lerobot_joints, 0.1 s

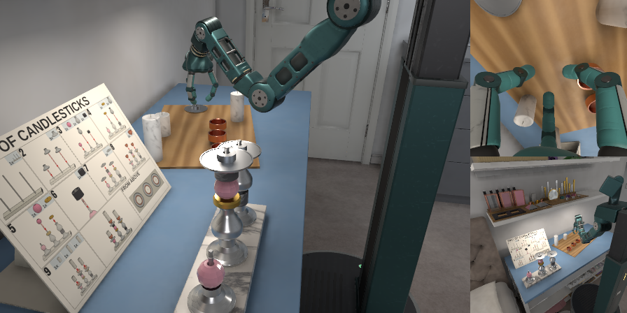R joints 18 34 102 -14 -98 -165, 542 -181 865, 1 0 -100, -76 65 -1, 45, tips 0 -31 153, 27 15 152, -26 15 153. Torso joints 557. Base. Camera 112 1040 1285, 21 -87 -45, -97 -24 1
{"j1.pos": 18.4, "j2.pos": 34.4, "j3.pos": 102.0, "j4.pos": -14.0, "j5.pos": -97.7, "j6.pos": -164.7, "grip.pos": 30, "thumb_x.pos": 0.0, "thumb_y.pos": -30.5, "thumb_z.pos": 152.6, "index_x.pos": 26.6, "index_y.pos": 15.4, "index_z.pos": 152.1, "middle_x.pos": -26.4, "middle_y.pos": 15.3, "middle_z.pos": 152.6, "t1.pos": 557.3, "forward.pos": 0.0, "left.pos": 0.0, "turn_left.pos": 0.0}

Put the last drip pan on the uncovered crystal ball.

{"j1.pos": 22.2, "j2.pos": 39.2, "j3.pos": 90.2, "j4.pos": -15.2, "j5.pos": -91.0, "j6.pos": -161.9, "grip.pos": 30, "thumb_x.pos": 0.0, "thumb_y.pos": -30.6, "thumb_z.pos": 152.6, "index_x.pos": 26.9, "index_y.pos": 16.1, "index_z.pos": 152.4, "middle_x.pos": -26.6, "middle_y.pos": 15.3, "middle_z.pos": 152.6, "t1.pos": 557.3, "forward.pos": -0.1, "left.pos": 0.0, "turn_left.pos": 0.0}
